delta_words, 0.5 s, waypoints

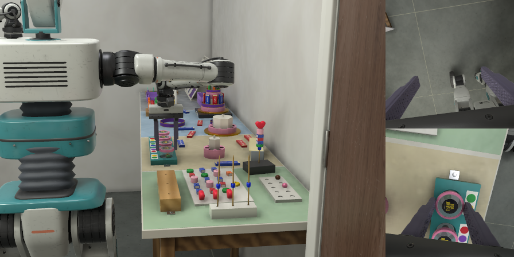R -102 498 1690, 0 100 0, -99 0 -12, 59. L -656 245 1682, 0 100 0, 99 0 12, 128. Base. Camera 556, 0 24 97, 100 0 0

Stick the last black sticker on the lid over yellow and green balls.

R up 2 near 1 tipaway 0 close 5 L right 0 B501500500
